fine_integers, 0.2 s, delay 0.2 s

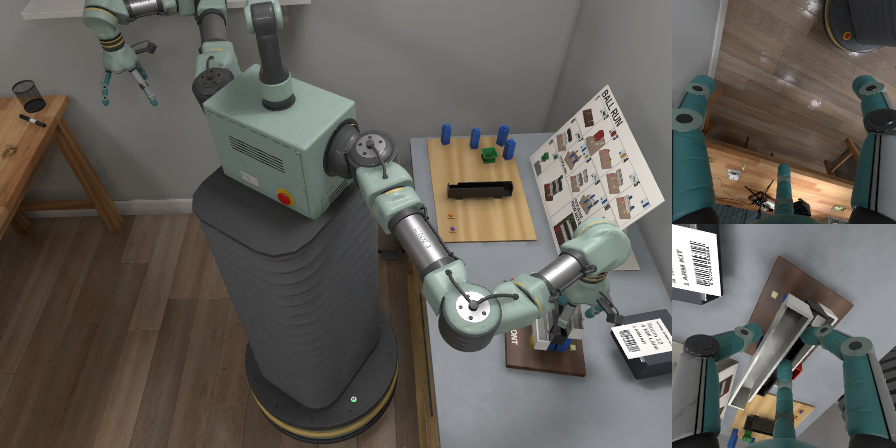R 110 -662 159, 4 -4 -100, -43 90 -5, 44, tips 0 -34 147, 23 15 146, -24 15 147. L 49 607 280, 0 0 -100, 0 -100 0, 142, tips 0 82 147, 71 -41 147, -71 -41 147. Base. Camera -608 -653 1170, 49 42 -77, 58 -81 -7
11005,-66196,15938,-6862,30297,-736,4446,0,-3436,14738,2343,1493,14630,-2422,1511,14656,4923,60684,28003,31406,-18,-47,14210,0,8202,14656,7110,-4105,14652,-7111,-4103,14652,0,0,0

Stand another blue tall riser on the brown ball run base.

11005,-66218,16833,-6860,30294,-737,5452,0,-3536,14638,2987,1828,14627,-3090,1864,14620,4947,60705,27987,31404,-15,-30,14210,0,8202,14656,7110,-4106,14652,-7112,-4103,14652,1,1,-1
